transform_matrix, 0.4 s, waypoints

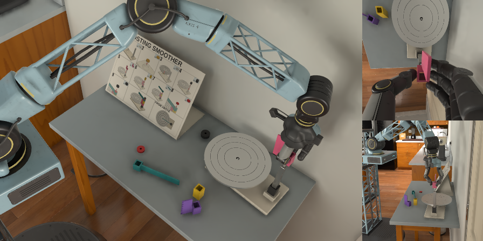R 766 -452 1075, 8 2 -100, 99 13 8, 26, tips 0 -24 176, 30 19 178, 0 24 179, -30 20 177. Base. Camera 16 -740 2026, 45 48 -76, 77 -64 6
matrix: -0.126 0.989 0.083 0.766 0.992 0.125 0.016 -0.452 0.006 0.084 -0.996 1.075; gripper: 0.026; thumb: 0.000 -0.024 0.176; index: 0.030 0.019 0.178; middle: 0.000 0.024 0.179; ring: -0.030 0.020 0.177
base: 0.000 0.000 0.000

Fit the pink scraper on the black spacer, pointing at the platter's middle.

matrix: -0.127 0.988 0.093 0.766 0.990 0.120 0.070 -0.449 0.057 0.101 -0.993 1.061; gripper: 0.010; thumb: 0.000 -0.021 0.175; index: 0.030 0.018 0.178; middle: 0.000 0.019 0.177; ring: -0.030 0.019 0.177
